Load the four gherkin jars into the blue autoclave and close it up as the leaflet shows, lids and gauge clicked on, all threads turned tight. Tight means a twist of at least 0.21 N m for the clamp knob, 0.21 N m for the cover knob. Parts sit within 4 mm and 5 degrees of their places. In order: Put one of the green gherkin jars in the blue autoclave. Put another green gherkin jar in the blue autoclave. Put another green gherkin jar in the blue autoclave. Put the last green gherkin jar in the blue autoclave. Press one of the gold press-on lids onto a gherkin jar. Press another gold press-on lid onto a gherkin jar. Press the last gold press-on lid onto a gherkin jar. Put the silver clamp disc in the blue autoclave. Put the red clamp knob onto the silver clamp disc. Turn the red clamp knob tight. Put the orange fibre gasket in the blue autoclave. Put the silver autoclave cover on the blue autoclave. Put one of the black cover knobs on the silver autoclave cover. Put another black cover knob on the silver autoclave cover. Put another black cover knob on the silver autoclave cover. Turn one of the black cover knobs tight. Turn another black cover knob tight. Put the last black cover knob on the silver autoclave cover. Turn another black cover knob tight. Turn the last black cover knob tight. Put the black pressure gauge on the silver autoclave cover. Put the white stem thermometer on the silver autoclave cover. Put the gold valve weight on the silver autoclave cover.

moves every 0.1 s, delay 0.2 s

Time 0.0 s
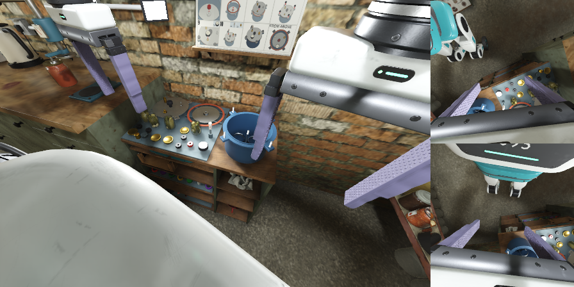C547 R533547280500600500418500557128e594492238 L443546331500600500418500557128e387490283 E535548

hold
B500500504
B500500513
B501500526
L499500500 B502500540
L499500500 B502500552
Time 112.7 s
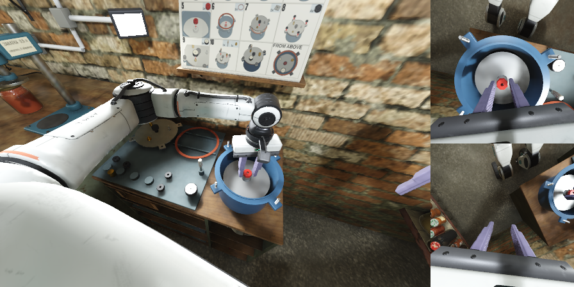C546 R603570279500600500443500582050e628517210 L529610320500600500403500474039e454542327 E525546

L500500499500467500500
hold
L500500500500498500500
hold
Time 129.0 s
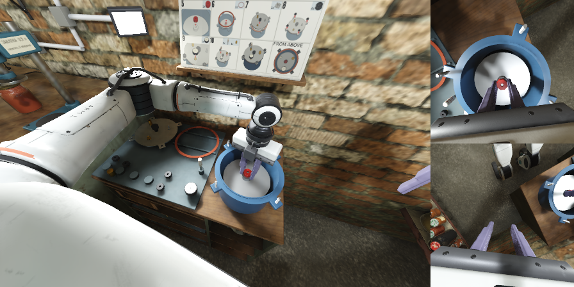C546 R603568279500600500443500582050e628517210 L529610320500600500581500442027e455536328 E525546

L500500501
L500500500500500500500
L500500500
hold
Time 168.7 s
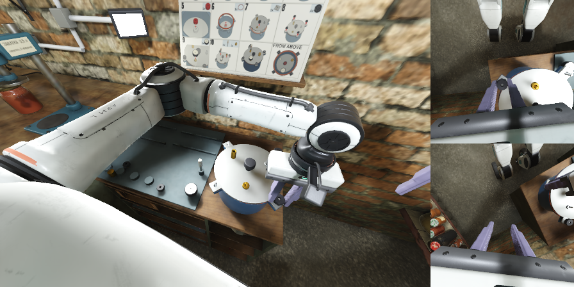C546 R603570279500600500443500582050e628517210 L545599292501600500404501528030e475532322 E525546

hold
hold
hold
L500497501
L498485501500499500500
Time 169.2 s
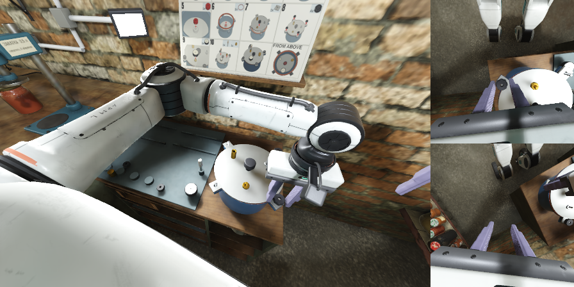C546 R603570279500600500443500582050e628517210 L545599292500600500404500528040e475532322 E525546

L492473502500498500507
L477471506500495500500
L461476511500491500500
L447487515499488501500
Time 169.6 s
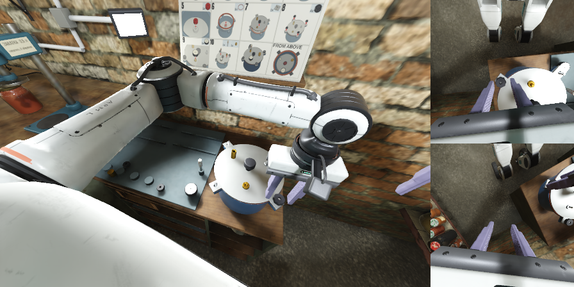C546 R603570279500600500443500582050e628517210 L542591293500600500403500526047e471527324 E525546

L441496516499486501500e440498512
L439501516500486501500e435500508
L438503516500486501500e436502501
L438506516500486501500
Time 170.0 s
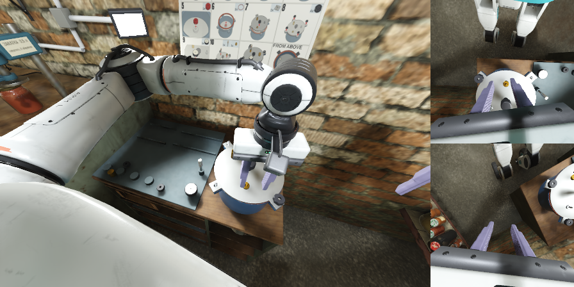C546 R603570279500600500443500582050e628517210 L519586299501600500400501507047e446526328 E525546

L438509516500486501500
L439512516499486501500
L439514516499487502500
L440517516500487502500
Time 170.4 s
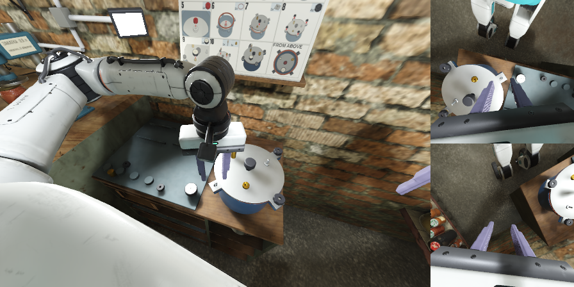C546 R603569279500600500443500582050e628517210 L493589306501600501401501487047e416529323 E525546

L441520515500487501500
L443523514500487501500
L446528514500488501500
L452537513500489501500
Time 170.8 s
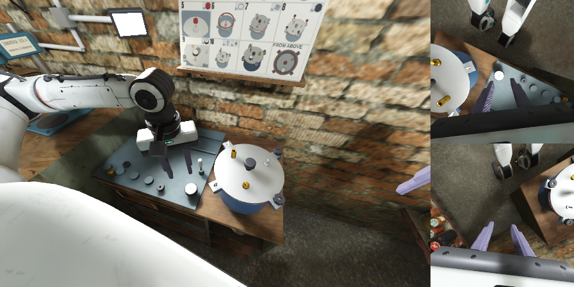C546 R603569279500600500443500582050e628517210 L467596313500600500406500467047e389534306 E525546

L460544511500491501500
L472547508501494501500
L483545505501496501500
L492533502
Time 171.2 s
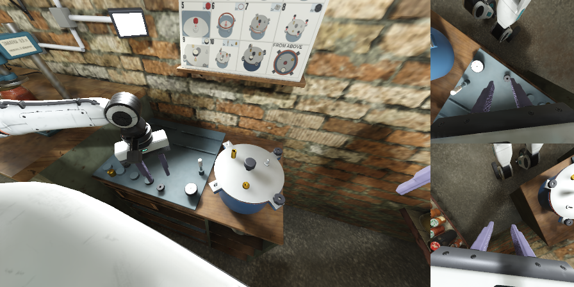C546 R603569279500600500443500582050e628517210 L448613318500600499412499453047e378535292 E525546

L498520500
L500511500
L500506500
hold
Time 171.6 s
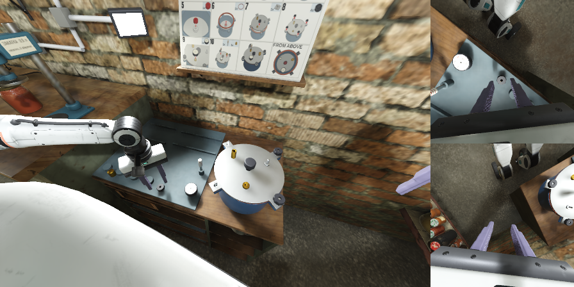C546 R603569279500600500443500582050e628517210 L444626319499600500413499451047e378537293 E525546

hold
L500501500
L501508500500500499500
L502515500
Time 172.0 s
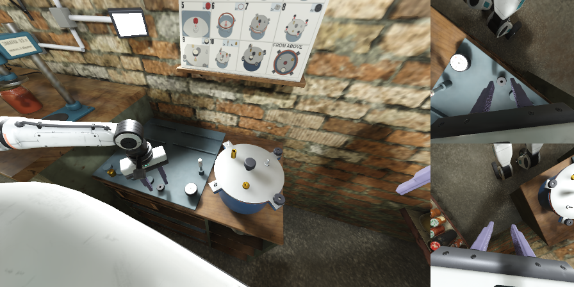C546 R603569279500600500443500582050e628517210 L444627319499600500413499451047e378537293 E525546

L501515500500500499500
L501511500
L500507500
L500504500
